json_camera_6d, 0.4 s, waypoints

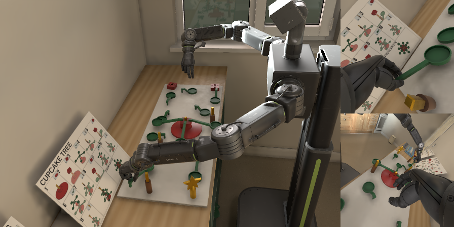R 114 -205 1638, 15 84 52, -21 54 -81, 27, tips 13 19 105, 20 59 105, 5 59 105, -9 34 56, -18 33 50. L -152 262 1244, 8 82 57, 86 24 -45, 7, tips 13 -30 104, 19 -50 105, 5 -49 105, -8 -34 51, -18 -33 46. Base. Camera 991, -8 -82 -57
{"right": {"position": [0.114, -0.205, 1.638], "rotation": [0.967, -0.014, -0.253, -0.205, 0.544, -0.813], "gripper": 0.027, "thumb": [0.013, 0.019, 0.105], "index": [0.020, 0.059, 0.105], "middle": [0.005, 0.059, 0.105], "ring": [-0.009, 0.034, 0.056], "little": [-0.018, 0.033, 0.050]}, "left": {"position": [-0.152, 0.262, 1.244], "rotation": [0.505, -0.526, 0.684, 0.860, 0.237, -0.452], "gripper": 0.007, "thumb": [0.013, -0.030, 0.104], "index": [0.019, -0.050, 0.105], "middle": [0.005, -0.049, 0.105], "ring": [-0.008, -0.034, 0.051], "little": [-0.018, -0.033, 0.046]}, "base": [0.000, 0.000, 0.000]}

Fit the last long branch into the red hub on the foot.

{"right": {"position": [0.115, -0.205, 1.638], "rotation": [0.967, -0.014, -0.253, -0.205, 0.543, -0.814], "gripper": 0.027, "thumb": [0.013, 0.020, 0.105], "index": [0.020, 0.059, 0.105], "middle": [0.005, 0.060, 0.105], "ring": [-0.009, 0.034, 0.056], "little": [-0.017, 0.033, 0.050]}, "left": {"position": [-0.125, 0.147, 1.237], "rotation": [0.447, -0.552, 0.703, 0.890, 0.201, -0.409], "gripper": 0.000, "thumb": [0.015, -0.045, 0.099], "index": [0.018, -0.043, 0.103], "middle": [0.005, -0.042, 0.102], "ring": [-0.008, -0.035, 0.048], "little": [-0.018, -0.035, 0.043]}, "base": [0.000, 0.000, 0.000]}
